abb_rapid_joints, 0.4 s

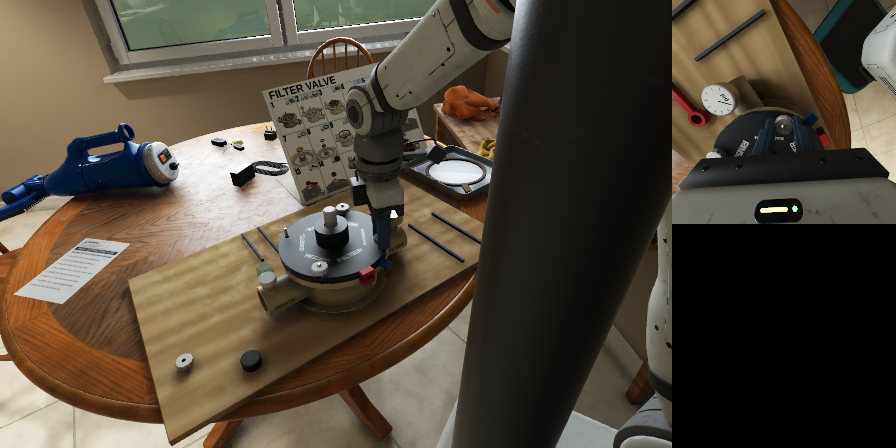R joints -66 14 113 0 53 113, 246 413 125, 0 0 -100, -73 -68 0, 24. Torso joints 355. Base. Camera -214 145 529, 64 51 -57, 56 -82 -10
MoveAbsJ [-65.7,14.4,113.0,0.1,52.6,112.6], vmax, fine, tool0;
g_MoveTo 24.2;
Set_torso [355.0];
Set_base [0.0,0.0,0.0];

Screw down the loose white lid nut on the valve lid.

MoveAbsJ [-65.6,14.2,113.3,0.4,52.0,114.8], vmax, fine, tool0;
g_MoveTo 38.2;
